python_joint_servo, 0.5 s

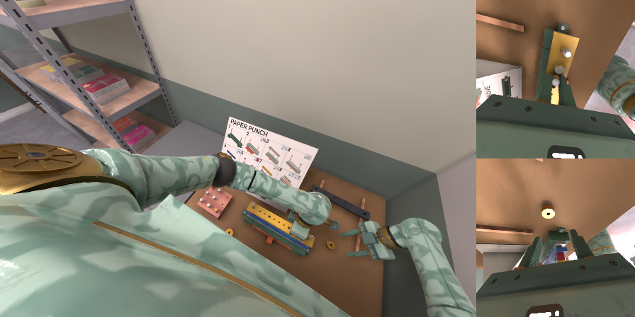R joints 27 22 -24 54 92 -109 -84, 399 -252 111, -25 43 -87, -87 -50 0, 55. L joints 49 0 -92 72 79 -90 15, 332 -59 140, -2 -2 -100, -100 -1 2, 13. Torso joints 619. Base. Camera 77 39 788, 53 33 -78, 53 -85 0
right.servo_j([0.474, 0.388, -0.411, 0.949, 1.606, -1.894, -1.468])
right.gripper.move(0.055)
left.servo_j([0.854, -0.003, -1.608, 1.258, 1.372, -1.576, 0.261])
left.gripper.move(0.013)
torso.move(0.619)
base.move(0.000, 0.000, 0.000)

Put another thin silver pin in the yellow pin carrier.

right.servo_j([0.476, 0.386, -0.411, 0.944, 1.605, -1.893, -1.470])
left.servo_j([0.849, -0.008, -1.610, 1.243, 1.363, -1.567, 0.251])
left.gripper.move(0.029)
